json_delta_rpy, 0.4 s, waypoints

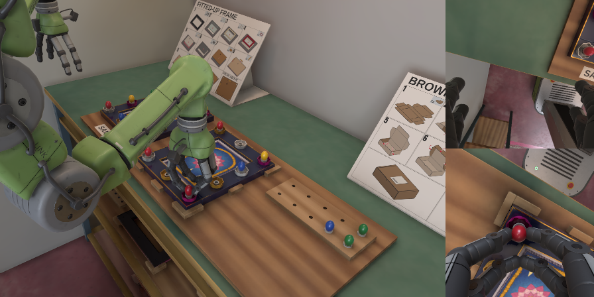R 367 -140 62, 0 0 -100, -43 90 0, 12, tips 18 -14 146, 18 13 146, -18 5 143, -18 -6 143. L 336 459 168, 0 0 -100, 17 -99 0, 126, tips 18 74 147, 18 -74 147, -18 -74 147, -18 74 147. Base. Camera -29 -627 584, 59 59 -56, 73 -68 5

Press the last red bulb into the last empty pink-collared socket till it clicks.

{"right": {"position": {"x": -2.3, "y": -0.1, "z": -14.8}, "rotation": {"roll": 0.1, "pitch": 0.1, "yaw": 0.0}, "grip": 0.00, "thumb": {"thumb_x": 0.9, "thumb_y": 30.7, "thumb_z": -17.8}, "index": {"index_x": 0.0, "index_y": -41.7, "index_z": -28.6}, "middle": {"middle_x": 0.0, "middle_y": -33.5, "middle_z": -24.3}, "ring": {"ring_x": 0.0, "ring_y": 33.5, "ring_z": -24.3}}, "left": {"position": {"x": -0.5, "y": -0.1, "z": 0.3}}}
